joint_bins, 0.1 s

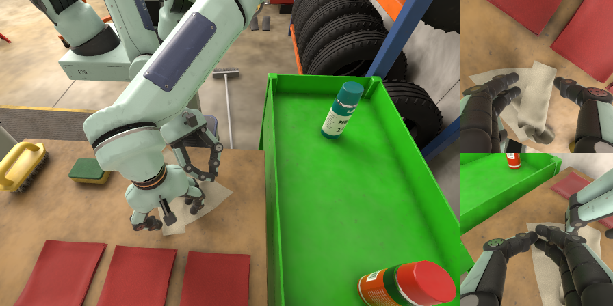R joints -67 71 -28 93 146 12 -47, 572 347 856, 51 48 -71, 68 -73 -1, 0, tips 0 -9 174, 15 7 177, -15 7 177. L joints 28 57 43 80 142 -82 3, 684 276 842, -1 1 -100, 60 -80 -1, 66, tips 0 45 177, 15 -43 178, -15 -43 178. Torso joints 491. Camera 872 433 1345, -60 -6 -80, -8 100 -2

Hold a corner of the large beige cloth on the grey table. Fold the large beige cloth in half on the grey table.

130 132 131 118 129 120 132 0 128 137 125 128 121 126 128 121 126 129 129 131 128 127 126 116 110 128 128 128 128 128 128 128 128 128 128
